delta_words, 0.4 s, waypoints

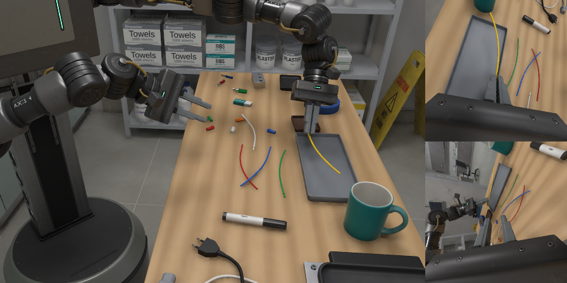R -21 414 771, 86 48 16, -34 79 -51, 22. L 253 510 857, -14 81 -57, -99 -12 7, 3. Camera 587, 0 54 84, 100 0 0

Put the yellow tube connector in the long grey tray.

R away 1 tipaway 0 L right 24 down 41 away 10 tipaway 3 cw 6 tipright 7 close 3
